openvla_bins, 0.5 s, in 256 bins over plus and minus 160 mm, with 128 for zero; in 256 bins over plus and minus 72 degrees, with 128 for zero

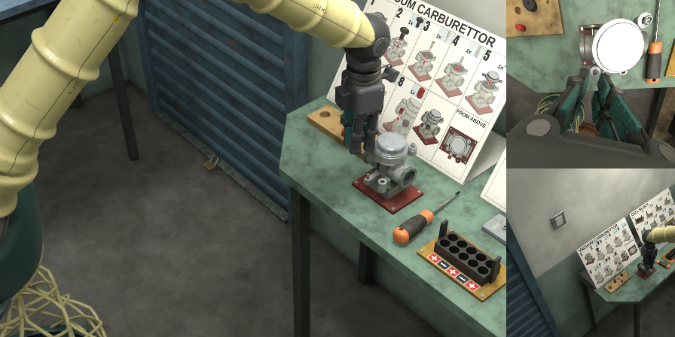R 209 -57 1450, 5 76 65, 31 61 -73, 16. Camera 1051, -5 -76 -65

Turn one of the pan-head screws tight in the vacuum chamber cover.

131 132 123 126 103 106 37
